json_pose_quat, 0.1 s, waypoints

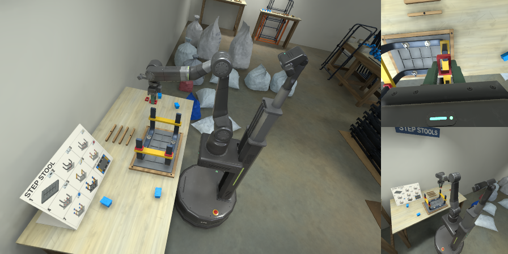R 528 -57 295, 0 0 -100, 0 -100 0, 27. Base. Camera 295 918 1047, -2 -73 -68, -98 -12 16
{"arm": {"position": [0.528, -0.057, 0.295], "rotation": [0.000, 1.000, -0.001, 0.000], "gripper": 0.027}, "base": [0.000, 0.000, 0.000]}

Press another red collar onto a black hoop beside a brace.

{"arm": {"position": [0.528, -0.058, 0.281], "rotation": [-0.002, 1.000, -0.005, -0.001], "gripper": 0.000}}
